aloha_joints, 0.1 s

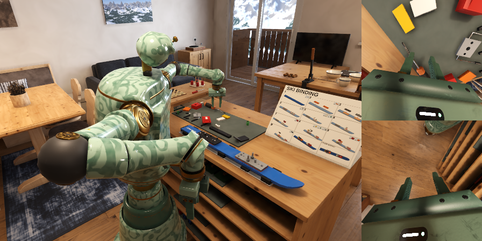R joints 33 108 -32 143 119 -86 79, 282 -371 129, 0 0 -100, 17 98 0, 54. L joints 104 91 -106 92 118 -95 123, 383 577 69, 0 0 -100, -100 -6 0, 38. Torso joints 298. Base. Camera 321 -848 653, -12 89 -44, 99 11 -4
[1.807, 1.584, -1.841, 1.607, 2.059, -1.655, 2.151, 0.35, 0.567, 1.885, -0.561, 2.504, 2.085, -1.504, 1.386, 0.49, 0.298, 0.000, 0.000, 0.000]

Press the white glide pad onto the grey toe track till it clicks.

[1.782, 1.556, -1.820, 1.687, 2.051, -1.649, 1.915, 0.35, 0.568, 1.885, -0.561, 2.504, 2.085, -1.504, 1.386, 0.49, 0.298, 0.000, 0.000, 0.000]
